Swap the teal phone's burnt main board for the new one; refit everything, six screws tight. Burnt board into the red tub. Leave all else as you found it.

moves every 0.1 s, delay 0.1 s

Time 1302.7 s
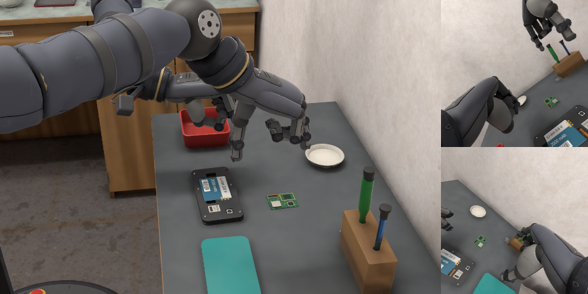C534 R519612417503600504598496521057t515497625i515596626m507543575r490540566l478539559e436559355 L510628455556583494417556500000t521456580i518452625m506457574r490460567l478461560e447593538

R482524503518501506500 L499502489493498518500
R484524503517501505500 L499502490494497518500
R485525504517501505500 L500503490494497517500
R484525504518501505500e491498496 L500503490493498517500
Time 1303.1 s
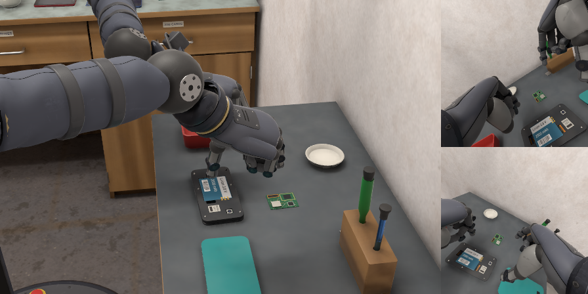C534 R511623420496595530598498519057t515497625i515596626m507543575r490540566l478539559e428560352 L509630450533594487406532492000t521456580i518452625m506457574r490460567l478461560e447593533

R484525504517501505500 L500503490493498517500
R487528504513501504500 L499503490494498518500e507497489
R490530506510501503500 L499503490494497518500e508497489
R494529507 L500503490493497517500
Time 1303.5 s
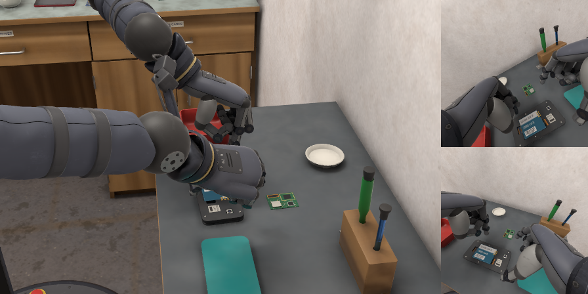C534 R505634422491586551598500517057t515497625i515596626m507543575r490540566l478539559e425560352 L507631445508597479401505487000t521456580i518452625m506457574r490460567l478461560e449592528

R498525506502500500500 L500504490493498517500
R499515504 L500504490493498517500
L499504490494498518500e511492490
L498504490494498518500e519488495
